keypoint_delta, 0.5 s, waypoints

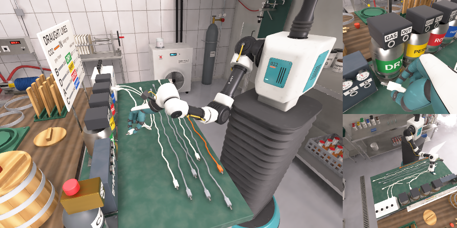R -168 469 577, -34 85 -41, -76 0 64, 4, tips 16 33 123, 16 60 125, 6 45 63, -10 43 56, -22 41 51. Base. Camera 1444, 0 56 83, 100 1 0

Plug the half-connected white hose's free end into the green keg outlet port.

R505438550453500550476500555t504528488i505472486m500500500r500499500l500500501
